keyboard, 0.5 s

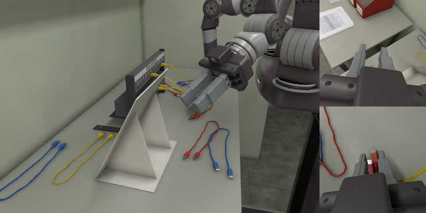R 158 508 1105, -43 72 -55, -78 1 63, 24. L 65 199 461, -70 53 -48, -56 1 83, 29. Base. Camera 563, 0 41 91, 100 1 0

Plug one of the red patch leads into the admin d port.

R> a25 f27 s30 L> s1
